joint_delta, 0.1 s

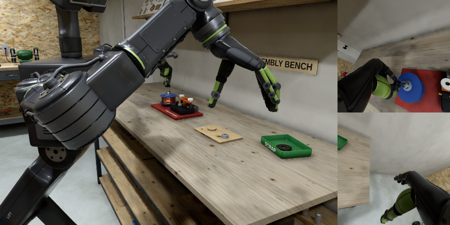R joints 100 52 -63 103 -105 98 -134, 500 -247 293, 0 0 -100, 100 0 0, 96, tips 15 -12 123, 21 106 124, 4 106 125, -13 107 122, -28 104 102. L joints 73 115 -72 80 72 -65 44, 205 791 150, 0 0 -100, -29 -96 0, 4, tips 14 -32 124, 16 -56 125, 7 -45 63, -10 -43 56, -22 -42 51. Torso joints 388. Base. Camera 428 -825 435, -13 95 -27, 99 13 -1

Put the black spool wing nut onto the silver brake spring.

Rt500500500 L497493482509491512528496t503489497i501508497m500500500r500500500l500500500 B500500500
